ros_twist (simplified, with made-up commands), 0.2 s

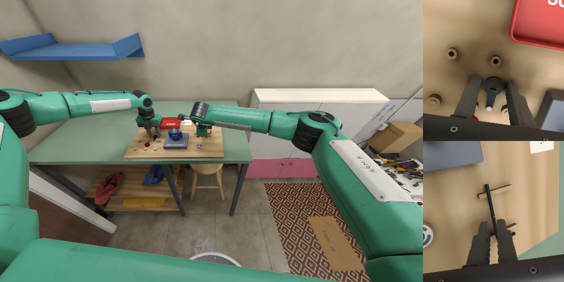R 696 117 54, 49 6 -87, 86 10 50, 10. L 673 379 25, 0 0 -100, 12 -99 0, 34. Camera 138 11 536, 71 8 -70, 11 -99 0

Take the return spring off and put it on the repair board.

right_twist: {linear: {x: 0.023, y: 0.007, z: -0.041}, angular: {x: 0.00, y: 0.00, z: 0.00}}
right_gripper: {position: 0.010}
left_twist: {linear: {x: 0.000, y: 0.000, z: 0.085}, angular: {x: 0.00, y: 0.00, z: -0.32}}
left_gripper: {position: 0.034}
